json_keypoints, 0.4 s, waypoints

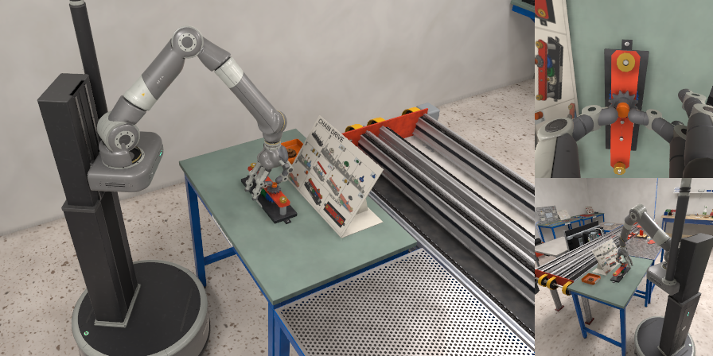R 589 109 109, 2 1 -100, -84 -54 -3, 14, tips 0 -21 158, 30 96 176, 0 16 160, -30 97 176. Base. Camera 704 -1501 1352, -7 80 -60, 100 9 0
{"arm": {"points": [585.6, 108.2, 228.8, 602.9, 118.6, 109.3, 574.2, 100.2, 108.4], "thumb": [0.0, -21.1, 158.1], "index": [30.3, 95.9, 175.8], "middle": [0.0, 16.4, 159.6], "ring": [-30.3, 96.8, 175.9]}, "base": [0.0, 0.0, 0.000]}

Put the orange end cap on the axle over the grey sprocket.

{"arm": {"points": [585.6, 108.0, 219.7, 597.1, 114.6, 100.0, 580.3, 103.9, 99.5], "thumb": [0.0, -13.9, 153.6], "index": [30.3, 95.6, 175.9], "middle": [0.0, 6.9, 155.9], "ring": [-30.3, 96.5, 176.1]}, "base": [0.0, 0.1, 0.000]}
